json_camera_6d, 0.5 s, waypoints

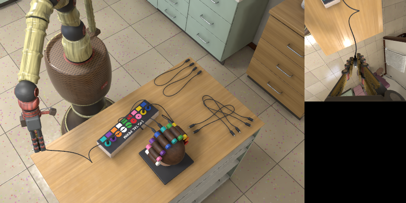R -478 189 1372, -3 82 58, 37 54 -75, 12. Base. Camera 2437, 2 -56 -83
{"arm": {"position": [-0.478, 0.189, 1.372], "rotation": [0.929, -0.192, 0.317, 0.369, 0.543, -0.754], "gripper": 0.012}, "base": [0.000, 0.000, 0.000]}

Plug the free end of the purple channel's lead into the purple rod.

{"arm": {"position": [-0.327, 0.155, 1.339], "rotation": [0.583, -0.597, 0.551, 0.790, 0.258, -0.556], "gripper": 0.000}, "base": [0.000, 0.000, 0.000]}
